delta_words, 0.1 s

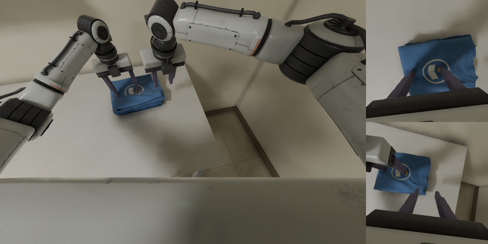R -83 350 418, -17 93 34, 93 3 37, 53. L -267 422 440, -2 100 6, 93 0 36, 85. Base. Head 0 58. Camera 1266, 0 85 53, 100 0 0

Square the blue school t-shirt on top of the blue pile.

R right 0 L left 4 down 2 near 2 tipaway 0 B500500500
